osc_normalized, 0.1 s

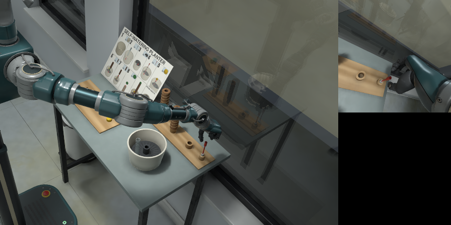R 671 -474 151, 0 1 -100, 98 -17 0, 34, tips 15 23 125, 24 72 126, 6 71 126, -10 40 66, -21 39 60. Base. Camera -267 -1147 1313, 52 52 -68, 77 -62 12

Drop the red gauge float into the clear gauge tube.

[0.003, -0.005, -0.048, 0.000, 0.000, 0.000, 0.54, 0.000, 0.008, 0.000, 0.000, -0.009, 0.000, 0.000, -0.008, 0.000, 0.000, 0.000, 0.000, 0.000, 0.000, 0.000, 0.000, 0.000, 0.000]
